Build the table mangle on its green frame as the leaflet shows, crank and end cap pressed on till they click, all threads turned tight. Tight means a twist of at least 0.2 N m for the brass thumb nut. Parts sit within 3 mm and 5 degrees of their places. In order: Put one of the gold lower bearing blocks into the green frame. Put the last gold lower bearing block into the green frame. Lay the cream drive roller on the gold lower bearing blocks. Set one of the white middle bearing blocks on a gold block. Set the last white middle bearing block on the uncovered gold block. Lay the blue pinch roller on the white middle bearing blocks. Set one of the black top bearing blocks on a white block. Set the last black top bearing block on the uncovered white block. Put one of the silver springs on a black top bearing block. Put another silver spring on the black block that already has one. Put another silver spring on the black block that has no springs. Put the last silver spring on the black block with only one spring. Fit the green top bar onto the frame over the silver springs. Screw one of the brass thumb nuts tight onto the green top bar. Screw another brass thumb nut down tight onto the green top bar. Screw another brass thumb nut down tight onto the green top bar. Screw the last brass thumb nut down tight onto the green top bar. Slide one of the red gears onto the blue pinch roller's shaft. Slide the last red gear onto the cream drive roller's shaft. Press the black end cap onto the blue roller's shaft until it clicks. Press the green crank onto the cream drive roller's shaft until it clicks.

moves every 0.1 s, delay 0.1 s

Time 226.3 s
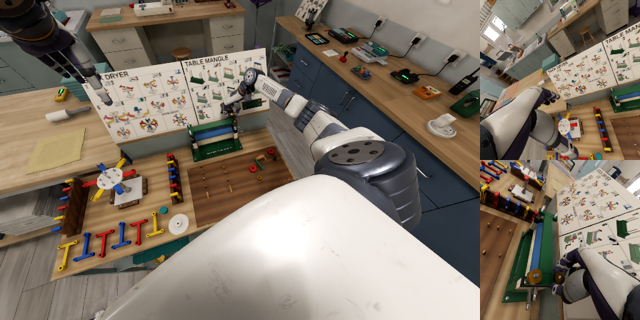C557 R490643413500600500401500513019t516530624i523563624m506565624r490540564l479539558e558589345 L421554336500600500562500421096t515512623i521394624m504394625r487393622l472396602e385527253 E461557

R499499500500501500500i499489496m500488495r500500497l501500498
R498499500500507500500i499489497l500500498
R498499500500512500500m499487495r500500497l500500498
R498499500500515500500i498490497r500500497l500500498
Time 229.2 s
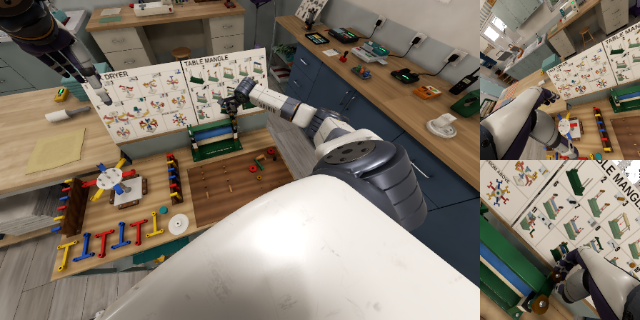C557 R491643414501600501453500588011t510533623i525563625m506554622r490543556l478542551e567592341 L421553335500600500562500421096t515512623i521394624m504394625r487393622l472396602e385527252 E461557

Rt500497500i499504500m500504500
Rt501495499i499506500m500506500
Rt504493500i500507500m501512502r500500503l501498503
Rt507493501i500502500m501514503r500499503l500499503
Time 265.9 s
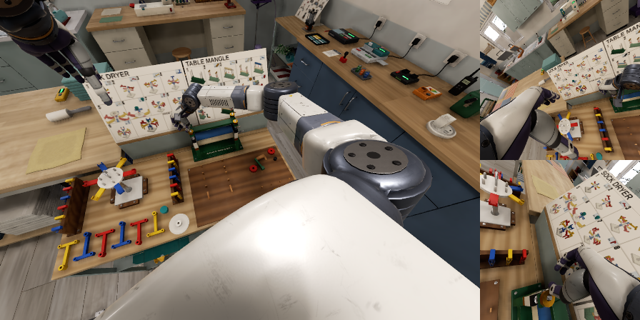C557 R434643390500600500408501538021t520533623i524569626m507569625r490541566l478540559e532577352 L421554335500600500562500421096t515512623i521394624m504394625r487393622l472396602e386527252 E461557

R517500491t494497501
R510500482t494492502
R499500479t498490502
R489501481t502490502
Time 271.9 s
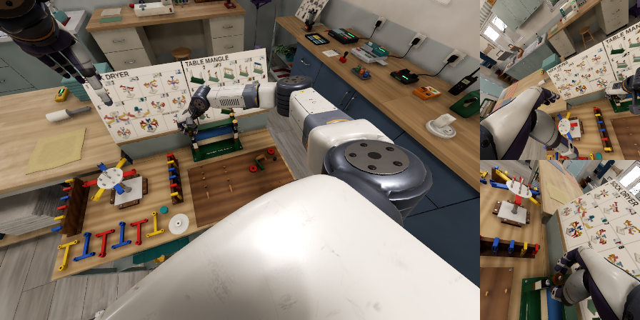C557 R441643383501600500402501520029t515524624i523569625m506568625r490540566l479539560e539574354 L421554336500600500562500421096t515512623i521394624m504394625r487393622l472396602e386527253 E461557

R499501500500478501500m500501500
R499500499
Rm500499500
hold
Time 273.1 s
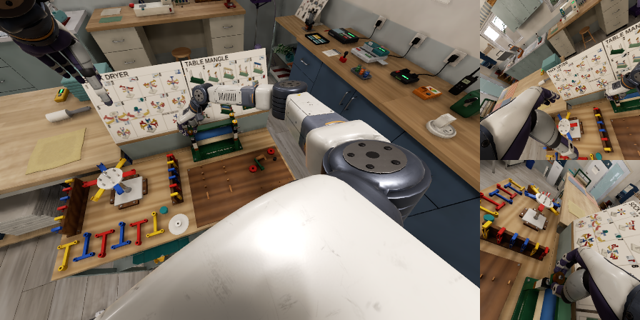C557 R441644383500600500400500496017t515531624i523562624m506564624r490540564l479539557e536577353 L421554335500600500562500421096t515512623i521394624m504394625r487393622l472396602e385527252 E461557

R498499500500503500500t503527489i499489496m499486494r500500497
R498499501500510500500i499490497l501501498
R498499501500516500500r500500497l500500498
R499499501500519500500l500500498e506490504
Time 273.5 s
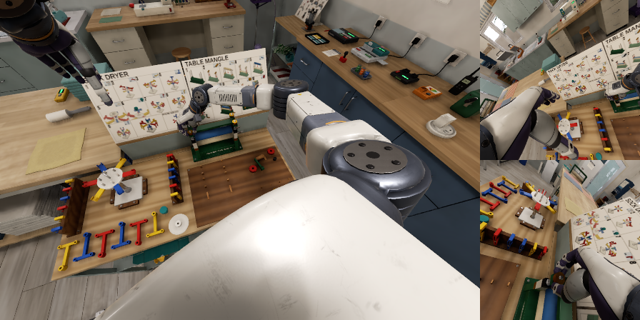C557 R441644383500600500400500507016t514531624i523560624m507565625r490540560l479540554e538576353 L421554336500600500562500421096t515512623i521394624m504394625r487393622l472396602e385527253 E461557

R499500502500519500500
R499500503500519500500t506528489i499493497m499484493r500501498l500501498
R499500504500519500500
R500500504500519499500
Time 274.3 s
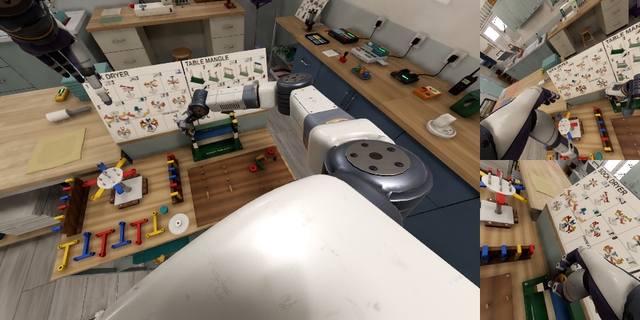C557 R440643382500600500411500545011t519535623i522555622m507566625r490542556l478541551e540573355 L421553336500600500562500421096t515512623i521394624m504394625r487393622l472396602e386527253 E461557

Rt500524490
Rt499513496m499488496r500501500
Rt498500500i500499500m499500500r500499500
Rt498497500i500502499m499503500
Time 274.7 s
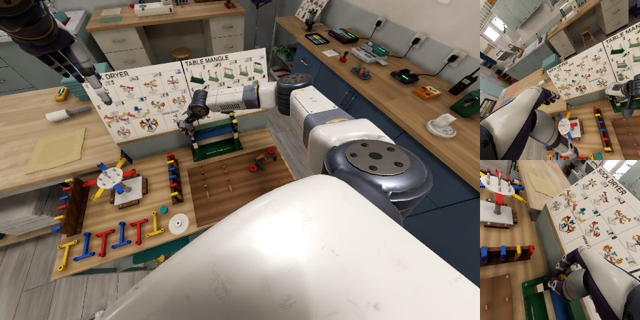C557 R440643382499600500411500545010t520535623i523556623m508565626r490543556l478541551e540573355 L421553336500600500562500421096t515512623i521394624m504394625r487393622l472396602e386527253 E461557

Rt498495500i500504500m499506500
R503501506500501499500i500504500
hold
hold
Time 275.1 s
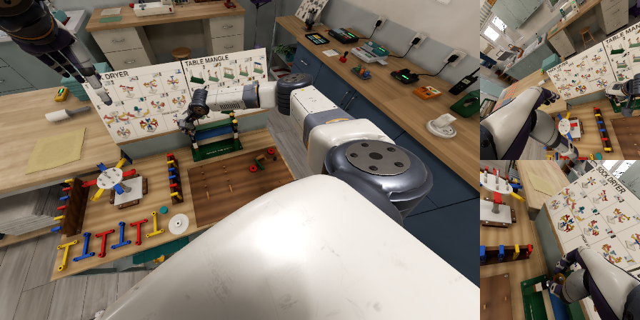C557 R440643383500600500411500546021t521530623i523561623m507571626r490542556l478541551e540573354 L421553336500600500562500421096t515512623i521394624m504394625r487393622l472396602e386527253 E461557

Rm500500499
R501500502500494500500t497500499i499500499e500495501
R501501502500483500500
R502501502500473499500t497501499m500499500
R501500502500469500500t497502500
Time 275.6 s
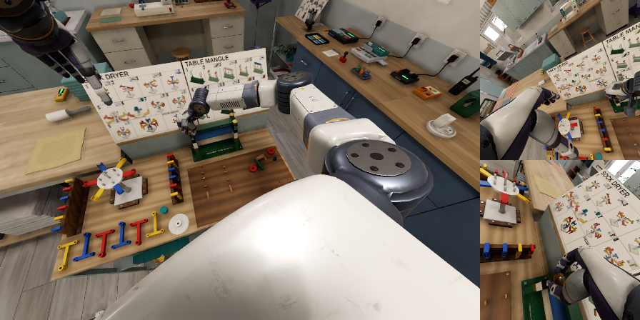C557 R440643383500600500407501536023t520529623i522561622m507571625r490542556l478541551e539572355 L421553336500600500562500421096t515512623i521394624m504394625r487393622l472396602e386527253 E461557

R500499501500469500500t497503500i501504502m499497499r500498509l501498508
R500500501500478501500t499511498i500499501m499493498r500499507l501498506
Rt500517496i500495500m499491497r500500502l500500502e495501500
Rt497495501i501504501m500501501r500500504l500500503
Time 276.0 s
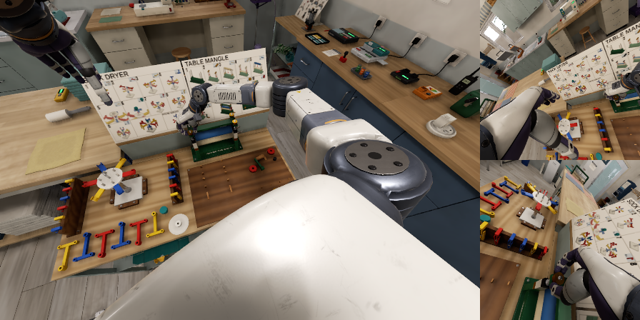C557 R441643383501600500400501497022t518529623i523564624m506568624r490540562l479539557e536574353 L421554335500600500562500421096t515512623i521394624m504394625r487393622l472396602e386527252 E461557

R499499501500500500500t496492502i501506502r500500502l500500502
R498500501t495491501i501507501m500505502r500500502l500500502
Rt497495501i500503501m500502501r500500502l500500501
R500499500t500499500
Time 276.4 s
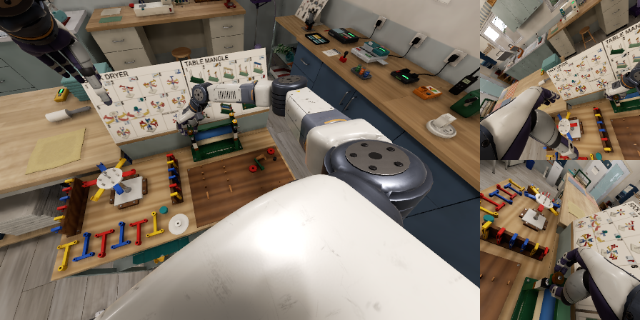C557 R440643383500600500400500495029t515524624i524569626m506568625r490541564l479540558e536574354 L421553335500600500562500421096t515512623i521394624m504394625r487393622l472396602e386527252 E461557

R501491500t501502500i500499500
R501482500
R500479500
R500481500
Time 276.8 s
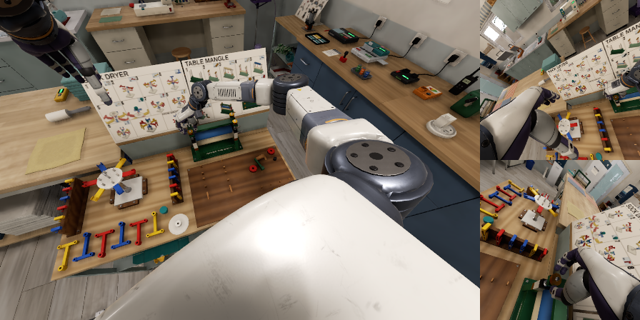C557 R441638383500600500400500495030t515525624i524569626m506569626r490540566l478539559e537571354 L421553336500600500562500421096t515512623i521394624m504394625r487393622l472396602e386527253 E461557

R499488500
hold
hold
hold
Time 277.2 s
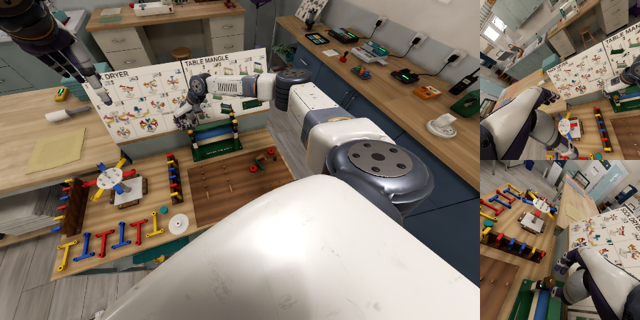C557 R440634383500600500400500495029t515525624i524569626m506569626r490540566l478539559e537570355 L421553335500600500562500421096t515512623i521394624m504394625r487393622l472396602e386527252 E461557

R501496499
R501493498
hold
R500498500
hold
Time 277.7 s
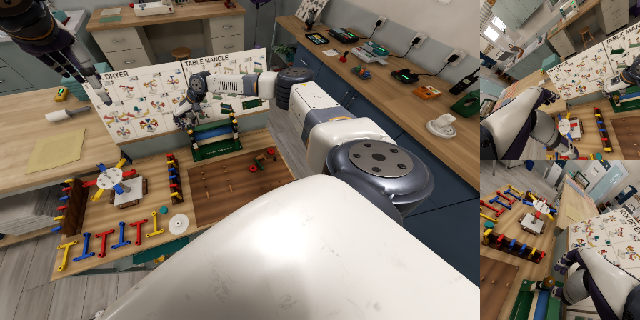C557 R441632383500600500400500495029t515525624i524569626m506569626r490540566l478539559e538569355 L421553335500600500562500421096t515512623i521394624m504394625r487393622l472396602e386527252 E461557

hold
R500511500499500500500
R500522500
R500525500
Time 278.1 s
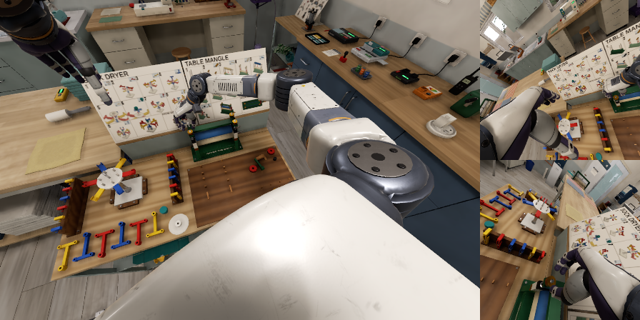C557 R441635383500600499400500495029t515525624i524569626m506569626r490540566l478539559e538570355 L421553336500600500562500421096t515512623i521394624m504394625r487393622l472396602e386527253 E461557

R500521500
R500513499
hold
hold
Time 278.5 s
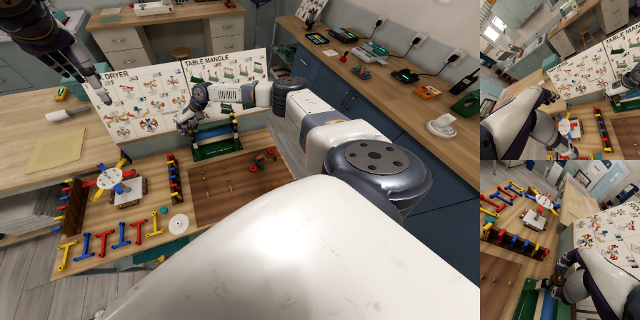C557 R441643383500600499400500495029t515525624i524569626m506569626r490540566l478539559e536574353 L421553335500600500562500421096t515512623i521394624m504394625r487393622l472396602e386527252 E461557

hold
Rt500511500i500488500m500488500
Rt501506499i500496499m500496499r500500499
Rt500504500i500495500m500496500r499500500
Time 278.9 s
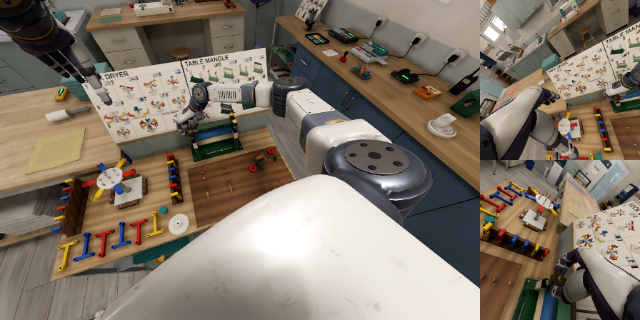C557 R441642383500600499400500495021t515528625i524564626m506564626r490540566l478539559e536574354 L421553336500600500562500421096t515512623i521394624m504394625r487393622l472396602e386527253 E461557

Rt500506498i499497499m500496498
Rt501516496i499491498m499490497r500500498l500500499
Rt502525491i498486495m499486494r501500497l501500497
R500500501500504500500t502525491i498487496e500495502
R500500502501511500500t501520493i498491497m500490496r500500497
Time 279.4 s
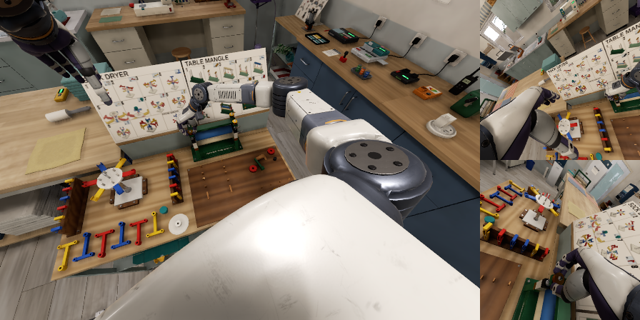C557 R441643383500600499400500496016t516530624i524560625m506562625r490540564l479540557e536573354 L421553335500600500562500421096t515512623i521394624m504394625r487393622l472396602e386527253 E461557

R500500502501516500500r500500497l501500498
R500500502500518500500t501522493i498490497m500489496l500500498
R500500502500518500500t503524491i498489496m499487494r500500497l500500498
R500500503500518500500t505527490i498489496m499485494l500500498
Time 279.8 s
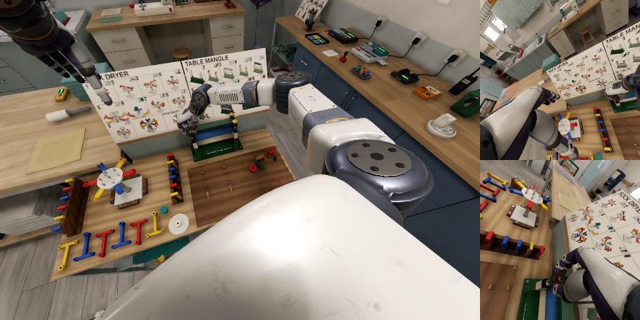C557 R441643383500600499402500518016t513530624i524559625m507563626r490540561l479540555e539570355 L421553336500600500562500421096t515512623i521394624m504394625r487393622l472396602e386527253 E461557

R500500503501519500500r500501497l500501498
R501500504501519500500m499485493l500501498
R501500504500514500500e499496501
R501500504500508500500t507527489r499501498l500501499
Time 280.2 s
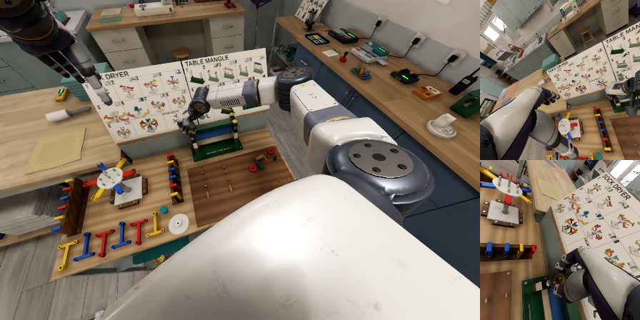C557 R440643383500600500409500542015t512531624i524559625m507563626r491541558l479541552e539569355 L421553336500600500562500421096t515512623i521394624m504394625r487393622l472396602e386527253 E461557

hold
hold
Rt508527489r500502499l500501499
hold
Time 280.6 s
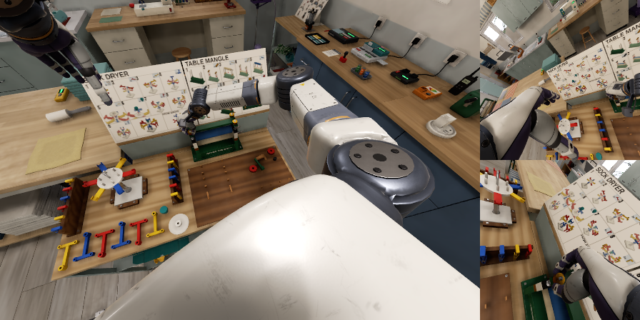C557 R440643383500600499411500546015t513531624i524559625m507563626r490541556l478541552e539568355 L421553336500600500562500421096t515512623i521394624m504394625r487393622l472396602e386527253 E461557

hold
R501500503500507500500
R501500504500515500500
R502500504501518499500
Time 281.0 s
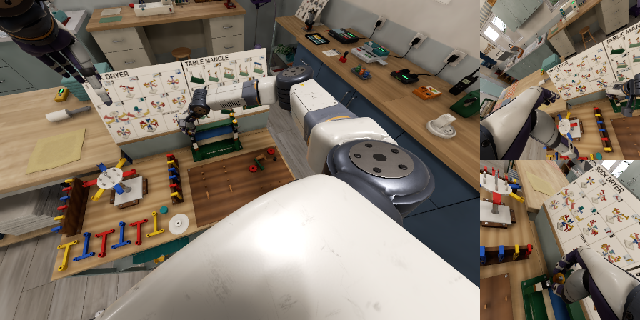C557 R440643383500600499413500549015t514531624i524559625m507563626r490543556l478542551e539569355 L421553336500600500562500421096t515512623i521394624m504394625r487393622l472396602e386527253 E461557

R502500504501518499500
R502500504500512500500
hold
Rt508527490m498484493
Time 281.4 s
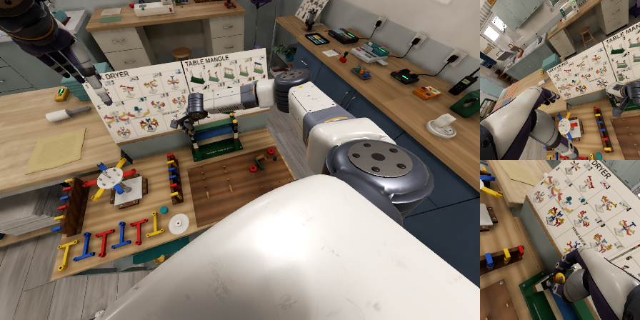C557 R441643383499600499425500567015t514531624i524559625m507563626r490543556l478542551e538570355 L421553336500600500562500421096t515512623i521394624m504394625r487393622l472396602e386527253 E461557

hold
Rt506520493i498492497m499488495
Rt501507498i499497499m501496498
Rt499499500i500501500m501501500
Rt499497500i500503500m501503500
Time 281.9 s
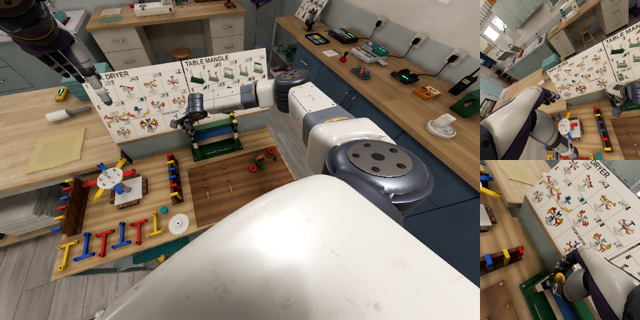C557 R440643383499600499425500567016t514531624i524559625m507563626r490543556l478542551e538570355 L421553336500600500562500421096t515512623i521394624m504394625r487393622l472396602e386527253 E461557

Rt500496500i500505500m500505500
Rt500495500i500508500m500506500r500498504l500498503
R501500501t501496500i499508500m499503500r500499504l501497505
Rt501499500i500505500m499500500r500498507l500499503
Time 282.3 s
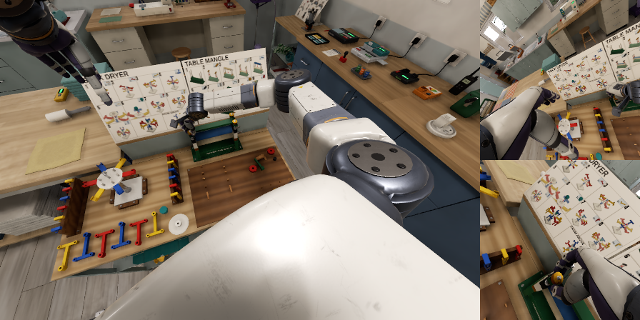C557 R441643384500600499426500567028t514525624i524566625m507569626r490542558l478541552e538570355 L421553335500600500562500421096t515512623i521394624m504394625r487393622l472396602e386527252 E461557

R499498499i500501500r500500504l501499505
R499491499r500500504
R500484500r500500502l501499504
R501481501r500500502l500500502
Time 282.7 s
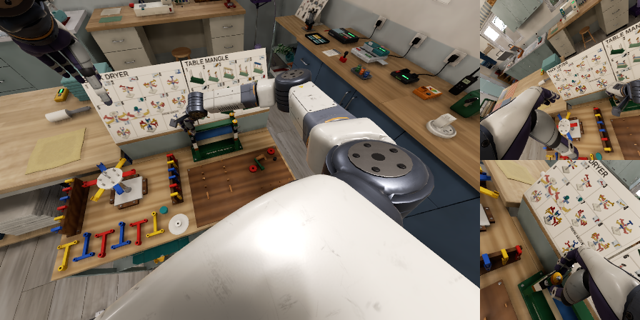C557 R441641383500600499426500567029t515525624i524569625m506568626r490541563l479539557e538570355 L421553335500600500562500421096t515512623i521394624m504394625r487393622l472396602e386527252 E461557

R500483500e502490502
R500490500r500499501l500500501e499492502
Rr500499501
hold
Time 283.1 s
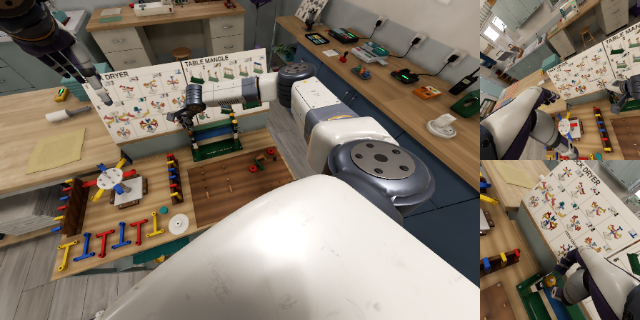C557 R441634384500600500426500567029t515525624i524569625m506568626r490541565l479539559e539566356 L421554336500600500562500421096t515512623i521394624m504394625r487393622l472396602e386527253 E461557

R500500500r500500501
hold
Re503513497
Re504525494
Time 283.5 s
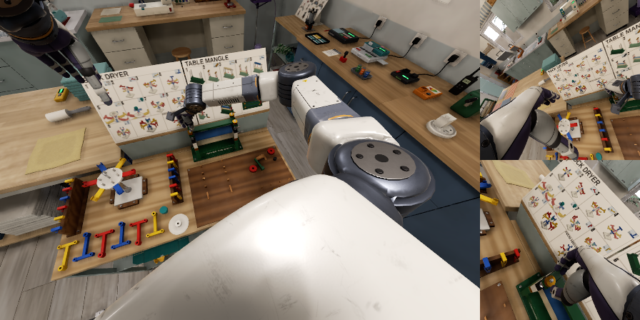C557 R441634384500600500426500567029t515525624i524569625m506568626r490540566l479539560e539566356 L421553335500600500562500421096t515512623i521394624m504394625r487393622l472396602e386527252 E461557

R500501500e504530492
Re501528492
Re500529490
Re499528489
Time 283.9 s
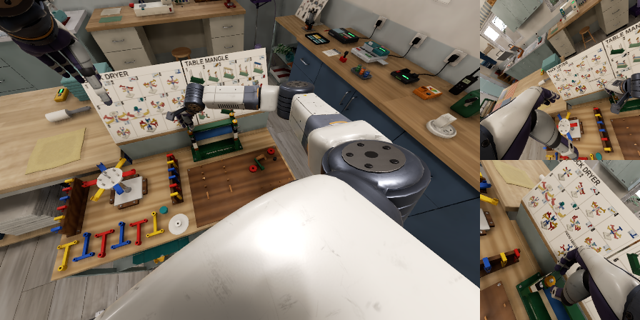C557 R441634384500600499426500567029t515525624i524569625m506568626r490540566l479539560e541580352 L421553335500600500562500421096t515512623i521394624m504394625r487393622l472396602e386527252 E461557

Re498528488
R500500499e496529486
Re494528485
Re492527484
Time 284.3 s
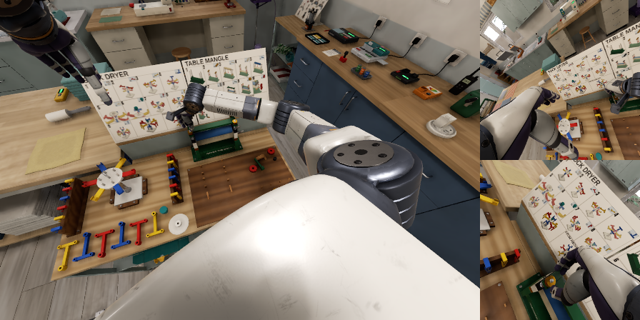C557 R441634384500600499426500567029t515525624i524569625m506568626r490540566l479539560e539592346 L421553335500600500562500421096t515512623i521394624m504394625r487393622l472396602e386527252 E461557

Re490527482
Re488527480
Re486526479
Re484524479
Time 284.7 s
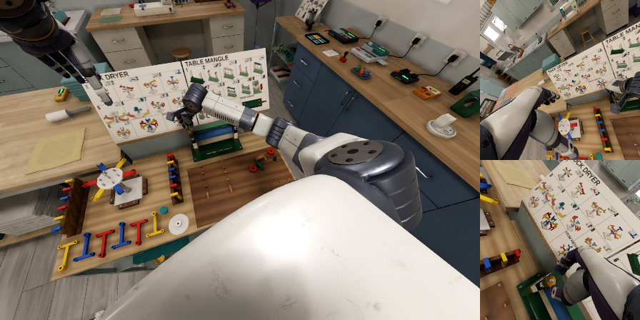C557 R441635384499600499426500567029t515525624i524569625m506568626r490540566l479539560e536601340 L421554335500600500562500421096t515512623i521394624m504394625r487393622l472396602e386527252 E461557

R499500500e482523478
Re484518481
R500501500
hold
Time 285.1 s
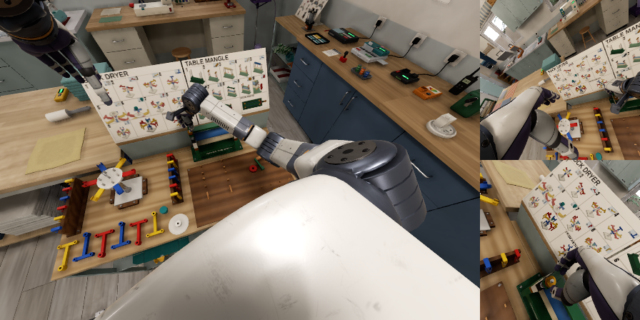C557 R441634384499600499426500567029t515525624i524569625m506568626r490540566l479539560e529610331 L421553335500600500562500421096t515512623i521394624m504394625r487393622l472396602e386527252 E461557

hold
hold
hold
R513498503500498500500t500496500i500504500m500504499
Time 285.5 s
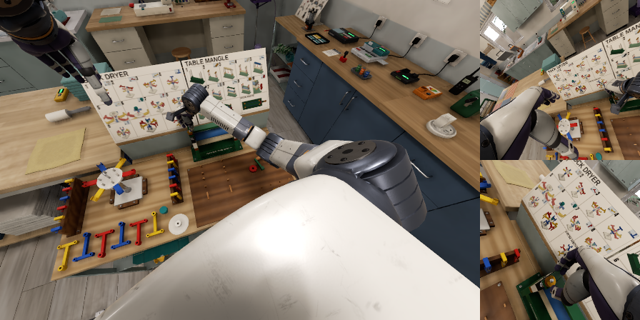C557 R441635384500600499426500567029t515525624i524569625m506568626r490540566l479539560e529610331 L421553335500600500562500421096t515512623i521394624m504394625r487393622l472396602e386527252 E461557

R528498505500497500500
R542502501500495500500t500497500m500503500
R549509493500494500500
R550515484500493500500
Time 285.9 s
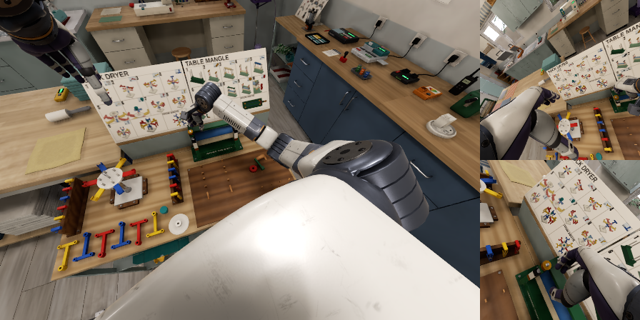C557 R456636383500600500422500562036t515521624i524573625m506572625r490540566l479539560e544612330 L421553335500600500562500421096t515512623i521394624m504394625r487393622l472396602e386527252 E461557

R546520477500493500500
R543523473500493500500
R542523472499494500500
R543523473499494499500e549499475
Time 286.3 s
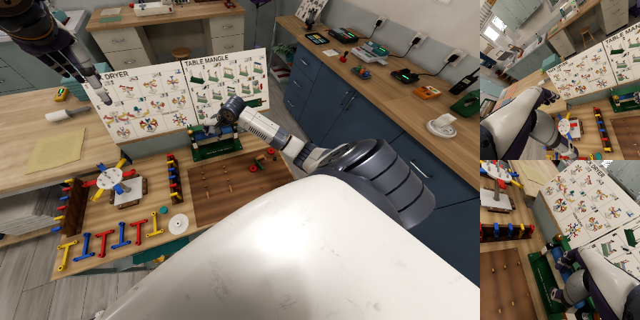C557 R475645373500600500416500554036t515521624i524573625m506572625r490540566l479539560e566614321 L421553335500600500562500421096t515512623i521394624m504394625r487393622l472396602e386527252 E461557

R544523473500494499500
R544523473500493500500
R543522473499493500500
R543523473499494500500
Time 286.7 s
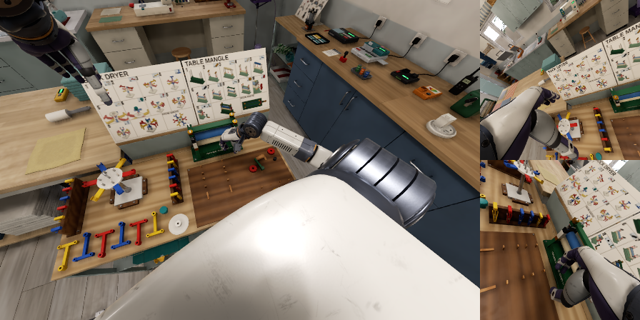C557 R491653362500600500412500547036t515521624i524573625m506572625r490540566l479539560e582611313 L421553335500600500562500421096t515512623i521394624m504394625r487393622l472396602e386527252 E461557

R542523473500494500500
R543523473500494500500e538476476
R543523473499494500500e534473478
R543523473499494500500e531471481
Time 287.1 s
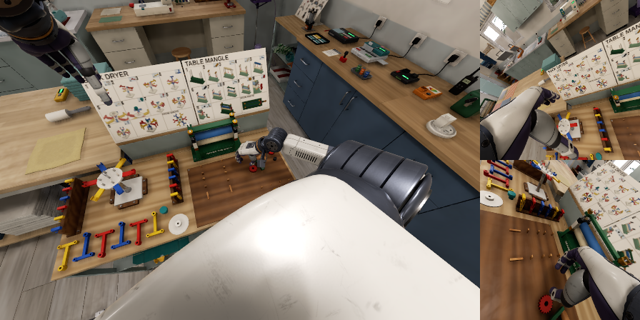C557 R509662351500600500408500539036t515521624i524573625m506572625r490540566l479539560e600602302 L421553335500600500562500421096t515512623i521394624m504394625r487393622l472396602e386527252 E461557

R543523473500493500500e528468485
R543523473500493500500e524467489
R543523473500494499500
R543523473500494499500
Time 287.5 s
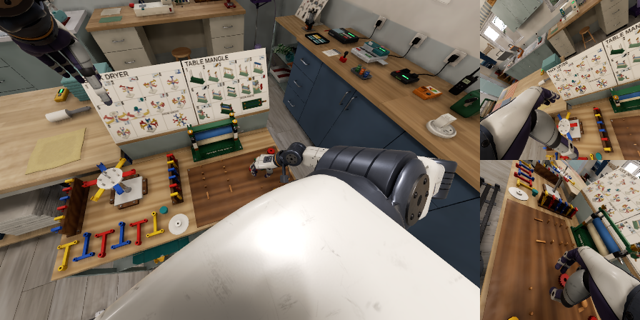C557 R530674337500600500404500529036t515521624i524573625m506572625r490540566l479539560e614585294 L421553335500600500562500421096t515512623i521394624m504394625r487393622l472396602e386527252 E461557

R541521474499494500500e512465509
R534518479499495500500e507472511
R525513486500497500500e503485506
R513507493500498499500
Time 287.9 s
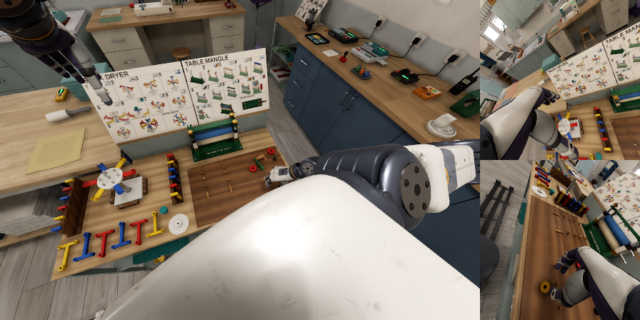C557 R543681329500600500403500523036t515521624i524573625m506572625r490540566l479539560e617575297 L421554335500600500562500421096t515512623i521394624m504394625r487393622l472396602e386527252 E461557

hold
hold
R500500500500500500500
hold
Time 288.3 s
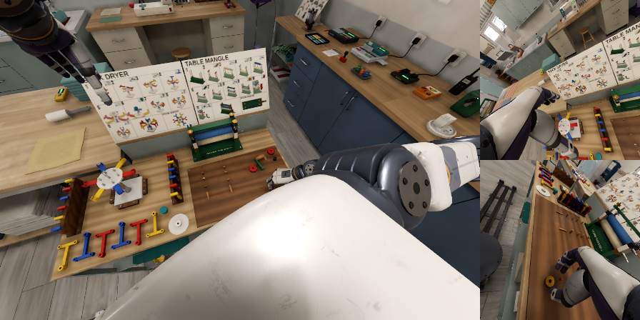C557 R545681328500600500402500522036t515521624i524573625m506572625r490540566l479539560e618574297 L421553335500600500562500421096t515512623i521394624m504394625r487393622l472396602e386527252 E461557

hold
R500511501
R500521501
R499524500
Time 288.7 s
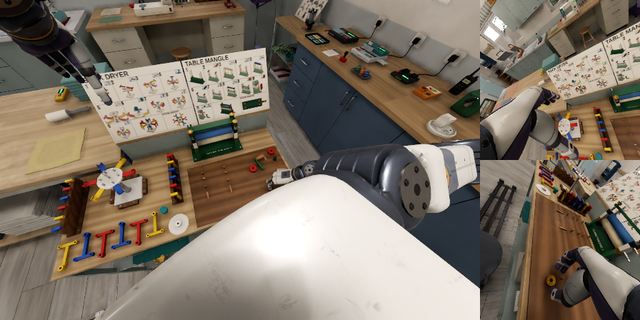C557 R545686328500600500402500522036t515521624i524573625m506572625r490540566l479539560e616578295 L421553335500600500562500421096t515512623i521394624m504394625r487393622l472396602e386527252 E461557

R499520500
R500513500
hold
hold
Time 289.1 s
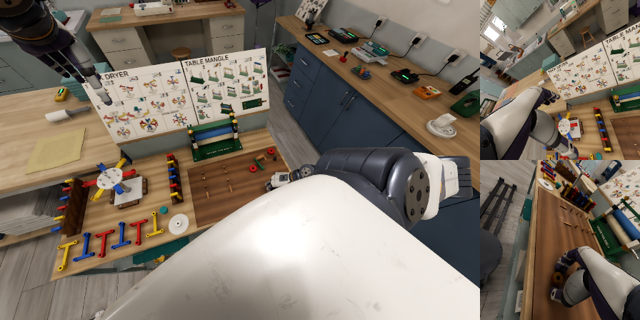C557 R545692328500600500402500522036t515521624i524573625m506572625r490540566l479539560e615585292 L421553335500600500562500421096t515512623i521394624m504394625r487393622l472396602e386527252 E461557

hold
Rt500505500i500496500m500495500
hold
Rt500505500i500496500m500495500
Rt500504500i500496500m500495500
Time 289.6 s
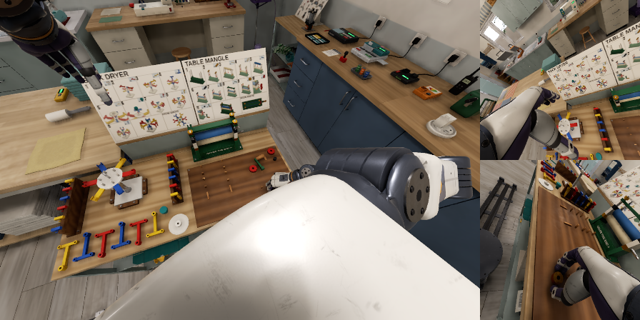C557 R545691328500600500402500522027t515526624i524569625m506567625r490540566l479539560e615585292 L421553335500600500562500421096t515512623i521394624m504394625r487393622l472396602e386527252 E461557

Rt500504500i500496500m500495500
Ri500496500m500495500
Rt500501500i500496500m500494500
Rt500499500i500496500m500500499
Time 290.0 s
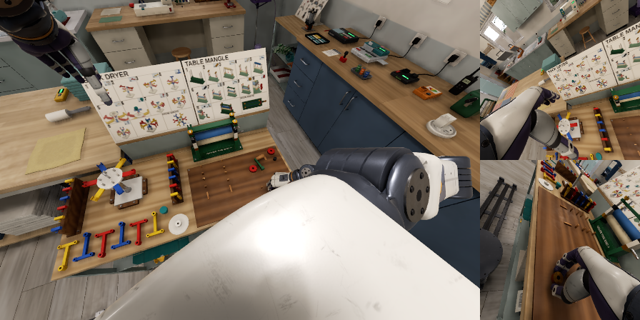C557 R545691328500600500402500522021t515528624i524564625m506563626r490540566l479539560e615584292 L421553335500600500562500421096t515512623i521394624m504394625r487393622l472396602e386527252 E461557

Ri500496500
Ri500495500m500501499
Rt501505499i499499499m500496499
Rt501511498i499498499m500494499r500500497l500500498
